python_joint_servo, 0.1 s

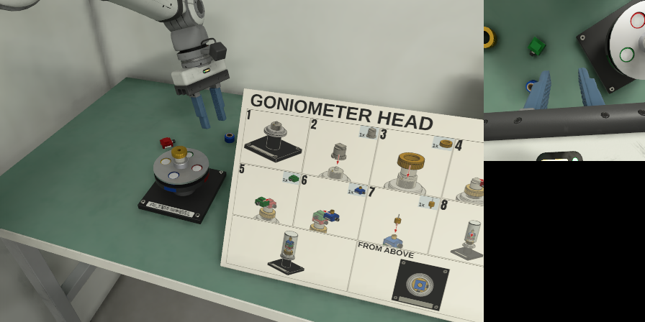R joints 9 45 74 -20 69 -62, 669 -165 108, -17 -29 -94, -88 48 1, 36. Torso joints 481. Base. Camera 54 -404 527, 75 21 -63, 27 -96 0
arm.servo_j([0.154, 0.793, 1.283, -0.341, 1.212, -1.080])
arm.gripper.move(0.036)
torso.move(0.481)
base.move(0.000, 0.000, 0.000)

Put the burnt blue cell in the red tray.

arm.servo_j([0.125, 0.804, 1.304, -0.463, 1.123, -1.252])
